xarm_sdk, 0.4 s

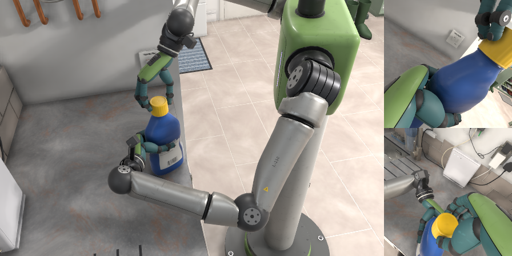R 448 236 1169, -12 21 -97, 84 54 1, 41, tips 16 20 124, 22 76 125, 4 76 126, -12 68 122, -27 70 109. L 448 235 1029, -67 -66 -34, -70 71 0, 54, tips 15 -11 124, 20 -81 125, 4 -80 125, -13 -80 121, -28 -79 109. Camera 218 959 1761, 14 -72 -68, -99 -15 -5
right.set_servo_cartesian([448.4, 236.2, 1169.3, 179.4, -14.3, 122.5])
right.set_gripper_position(364)
right.move_thumb(15.8, 19.5, 124.1)
right.move_index(21.7, 75.8, 125.4)
right.move_middle(3.7, 75.6, 125.5)
right.move_ring(-12.3, 67.9, 121.8)
right.move_little(-27.4, 70.1, 109.2)
left.set_servo_cartesian([448.0, 234.5, 1029.2, 179.7, -70.3, -135.1])
left.set_gripper_position(482)
left.move_thumb(14.8, -10.8, 124.3)
left.move_index(20.3, -80.6, 125.4)
left.move_middle(3.8, -80.0, 125.0)
left.move_ring(-12.7, -79.7, 121.3)
left.move_little(-28.0, -78.5, 108.8)

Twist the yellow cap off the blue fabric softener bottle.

right.set_servo_cartesian([448.2, 236.3, 1167.6, 180.4, -14.2, 159.6])
right.set_gripper_position(235)
right.move_thumb(18.7, 58.0, 110.0)
right.move_index(20.4, 51.6, 119.4)
right.move_middle(4.8, 60.5, 121.3)
right.move_ring(-12.4, 67.7, 121.8)
right.move_little(-27.3, 69.8, 109.2)
left.set_servo_cartesian([448.0, 234.7, 1029.1, 179.0, -70.3, -134.6])
left.set_gripper_position(354)
left.move_thumb(16.2, -54.0, 111.4)
left.move_index(20.1, -57.6, 121.3)
left.move_middle(4.4, -68.1, 122.1)
left.move_ring(-12.4, -75.3, 120.7)
left.move_little(-27.8, -74.7, 108.9)
